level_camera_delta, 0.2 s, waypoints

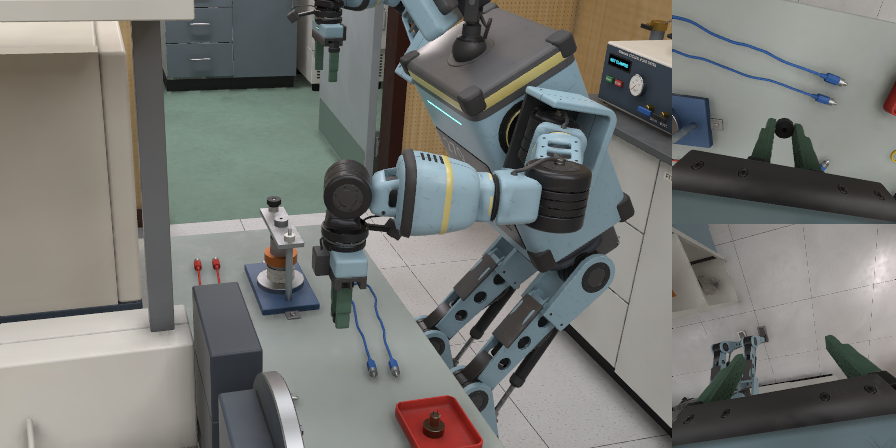R -5 501 2011, 0 100 0, -30 0 95, 110. L 33 648 1082, -1 100 -1, 21 -1 -98, 24. Base. Camera 716, 2 42 91, 100 -4 0

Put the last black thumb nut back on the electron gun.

R500500500 L486468523501449500490 B500500500
